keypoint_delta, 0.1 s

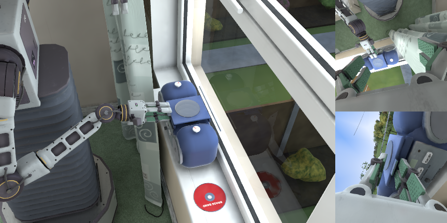R -17 938 944, 95 20 23, -19 98 -4, 30. L -175 573 1099, 0 100 0, -24 0 97, 112. Camera 1101, 0 70 71, 100 1 0

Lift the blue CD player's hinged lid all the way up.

R501492500500500502500500501 L500500500
